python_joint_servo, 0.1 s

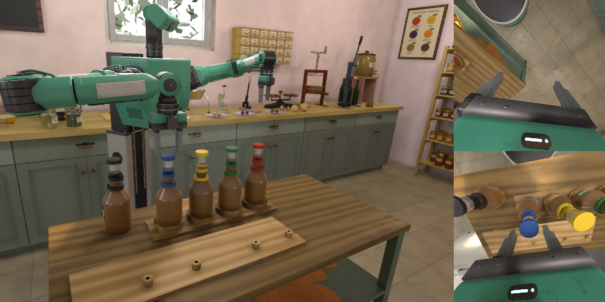R joints 86 84 -79 133 -86 95 -98, 391 -383 289, 0 0 -100, 56 83 0, 57. L joints 117 74 -101 118 104 -100 45, 462 384 381, 0 0 -100, 0 100 0, 110. Torso joints 666. Base. Camera 929 -1141 578, -38 87 -30, 91 41 4
right.servo_j([1.494, 1.472, -1.384, 2.321, -1.506, 1.654, -1.703])
right.gripper.move(0.057)
left.servo_j([2.041, 1.286, -1.756, 2.065, 1.814, -1.742, 0.789])
left.gripper.move(0.110)
torso.move(0.666)
base.move(0.000, 0.000, 0.000)

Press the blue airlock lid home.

right.servo_j([1.496, 1.472, -1.382, 2.320, -1.501, 1.659, -1.703])
